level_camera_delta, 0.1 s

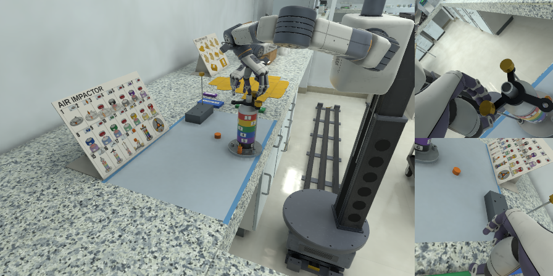R 165 454 1291, 0 100 0, -82 0 -57, 37, tips 15 11 125, 15 82 125, 6 44 74, -10 40 66, -21 39 60. L 181 336 953, 1 100 1, -79 0 61, 21, tips 16 -29 124, 24 -65 126, 7 -65 126, -10 -43 56, -22 -42 50. Base. Camera 567, 0 49 87, 100 0 0

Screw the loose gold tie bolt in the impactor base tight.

R500500500500500500499t500500500i500500500m500500500r500500500l499500500 L500493501499489501504t500503500i500497500m500497500r500500500l500500500 B500500500
